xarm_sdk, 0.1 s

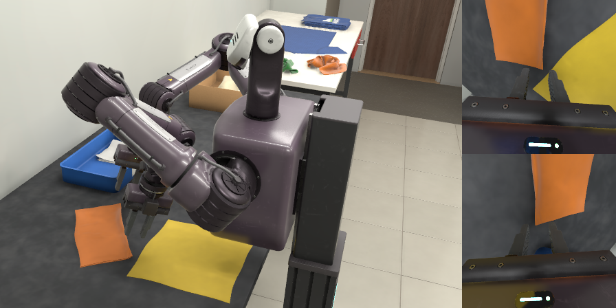R 466 -132 72, 27 19 -94, 77 54 33, 30. L 339 51 73, 28 19 -94, -77 -54 -33, 30. Base. Camera -170 1008 845, 24 -86 -45, -95 -30 6
right.set_servo_cartesian([466.1, -131.8, 72.0, 160.5, -0.1, 125.0])
right.set_gripper_position(235)
left.set_servo_cartesian([339.0, 51.1, 73.0, -160.4, -0.2, -55.0])
left.set_gripper_position(235)
base.move(0.0, 0.0, 0.0)

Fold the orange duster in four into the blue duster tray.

right.set_servo_cartesian([465.3, -132.3, 80.4, 161.8, 0.0, 124.9])
left.set_servo_cartesian([339.4, 49.7, 81.5, -161.6, 0.1, -55.0])
base.move(0.0, -0.1, 0.0)
